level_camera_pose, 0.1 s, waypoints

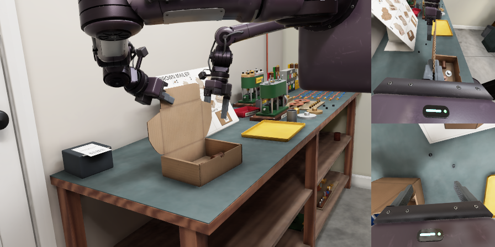R 92 271 1210, -17 97 -20, 63 26 73, 100. L -61 171 1001, 57 50 65, 76 -2 -65, 2. Base. Camera 397, -1 24 97, 100 6 0
R523568553483597480563526573100 L485543500557550565576498435002 B500500500

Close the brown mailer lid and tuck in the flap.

R524568552483597481563526574100 L485544500552550570575512435001
